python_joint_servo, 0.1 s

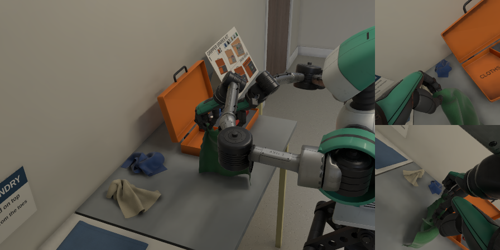R joints 81 43 -65 127 53 -98 71, 444 -76 1039, 0 0 -100, 100 4 0, 0, tips 17 49 120, 23 56 125, 2 50 122, -10 43 56, -22 42 51. L joints 97 8 -83 83 54 -90 77, 550 -81 1035, -1 0 -100, -100 -7 1, 0, tips 16 -42 122, 23 -56 124, 6 -56 124, -10 -43 56, -22 -42 51. Torso joints 260. Base. Camera 9 1129 1838, 39 -76 -51, -90 -43 -6
right.servo_j([1.421, 0.748, -1.140, 2.223, 0.933, -1.717, 1.248])
right.gripper.move(0.000)
right.move_thumb(0.017, 0.049, 0.120)
right.move_index(0.023, 0.056, 0.125)
right.move_middle(0.002, 0.050, 0.122)
right.move_ring(-0.010, 0.043, 0.056)
right.move_little(-0.022, 0.042, 0.051)
left.servo_j([1.694, 0.140, -1.443, 1.447, 0.949, -1.570, 1.340])
left.gripper.move(0.000)
left.move_thumb(0.016, -0.042, 0.122)
left.move_index(0.023, -0.056, 0.124)
left.move_middle(0.006, -0.056, 0.124)
left.move_ring(-0.010, -0.043, 0.056)
left.move_little(-0.022, -0.042, 0.051)
torso.move(0.260)
base.move(0.000, 0.000, 0.000)

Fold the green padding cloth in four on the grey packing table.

right.servo_j([1.414, 0.729, -1.156, 2.215, 0.912, -1.715, 1.259])
right.move_thumb(0.020, 0.072, 0.106)
right.move_index(0.020, 0.038, 0.117)
right.move_middle(0.005, 0.041, 0.116)
right.move_ring(-0.011, 0.042, 0.056)
right.move_little(-0.021, 0.041, 0.051)
left.servo_j([1.682, 0.165, -1.448, 1.474, 0.942, -1.564, 1.344])
left.move_thumb(0.017, -0.048, 0.120)
left.move_index(0.023, -0.052, 0.123)
left.move_middle(0.005, -0.053, 0.122)
left.move_ring(-0.010, -0.044, 0.056)
left.move_little(-0.021, -0.042, 0.052)
